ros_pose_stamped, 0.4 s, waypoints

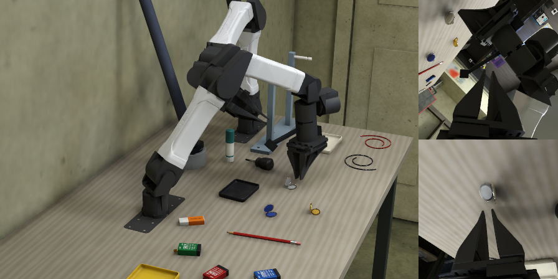R 331 2 879, 11 2 -99, -95 31 -9, 13. L 223 9 1018, 94 -17 -30, 35 51 79, 11. Camera 832 -1630 1686, -39 84 -39, 90 43 0
right_pose: {position: {x: 0.3310, y: 0.0017, z: 0.8789}, orientation: {x: -0.586, y: 0.809, z: -0.022, w: 0.050}}
right_gripper: {position: 0.0127}
left_pose: {position: {x: 0.2230, y: 0.0092, z: 1.0179}, orientation: {x: 0.440, y: 0.675, z: 0.227, w: 0.546}}
left_gripper: {position: 0.0110}

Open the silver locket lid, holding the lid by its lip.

right_pose: {position: {x: 0.3347, y: 0.0084, z: 0.9344}, orientation: {x: -0.581, y: 0.805, z: 0.002, w: 0.119}}
right_gripper: {position: 0.0122}
left_pose: {position: {x: 0.2230, y: 0.0093, z: 1.0178}, orientation: {x: 0.440, y: 0.676, z: 0.227, w: 0.546}}
